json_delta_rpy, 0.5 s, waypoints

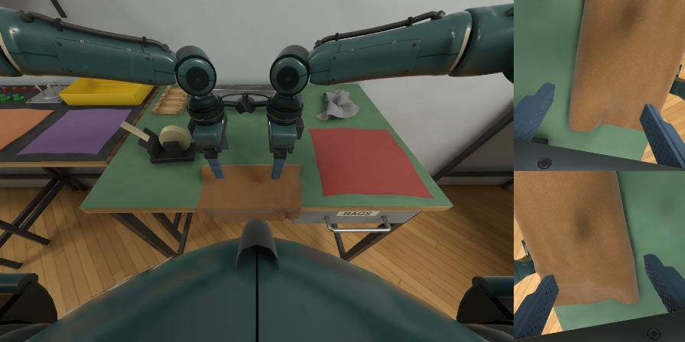R 425 -44 893, -1 6 -100, 100 0 -1, 89. L 428 88 892, 0 -7 -100, -100 0 0, 88. Base. Head 0 50. Camera 106 0 1226, 64 0 -77, 0 -100 0

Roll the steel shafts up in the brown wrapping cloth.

{"right": {"position": {"x": 2.9, "y": 5.2, "z": -14.9}, "rotation": {"roll": 0.5, "pitch": -0.5, "yaw": 0.0}}, "left": {"position": {"x": -0.2, "y": -5.9, "z": -13.5}, "rotation": {"roll": 0.5, "pitch": 0.0, "yaw": 0.0}, "grip": 0.78}, "head": {"pan": 0.1, "tilt": 0.0}}
